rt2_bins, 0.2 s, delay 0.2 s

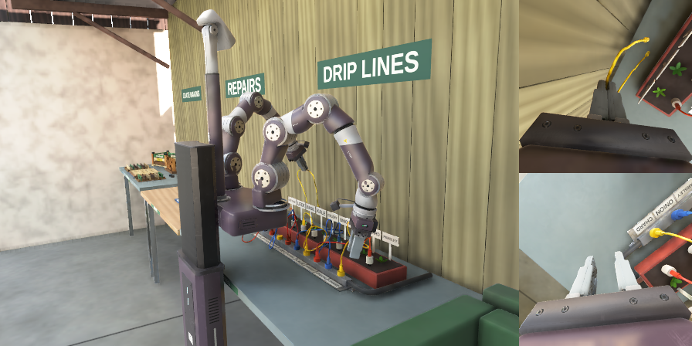R 204 -449 181, -12 19 -97, 52 85 10, 32. L 544 312 313, 50 -1 -87, -85 -18 -49, 4. Base. Camera -580 -1331 636, 46 87 -17, 88 -47 -4

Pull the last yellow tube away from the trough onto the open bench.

0 128 128 128 128 128 128 168 122 127 164 128 104 128 254 128 128 128
